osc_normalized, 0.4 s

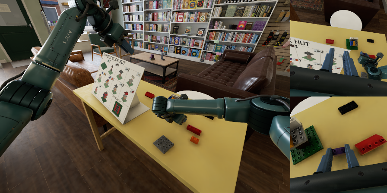R 566 -171 30, 43 -59 -68, -81 -58 0, 30. L 640 84 341, 50 -50 -71, -72 -70 -1, 22. Base. Camera 118 2 450, 84 2 -55, 3 -100 0

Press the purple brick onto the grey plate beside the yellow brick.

[0.037, 0.011, 0.164, 0.001, 0.001, 0.312, 1.00, 0.000, 0.000, 0.000, 0.000, 0.000, 0.000, 0.59, 0.000, 0.000, 0.000]
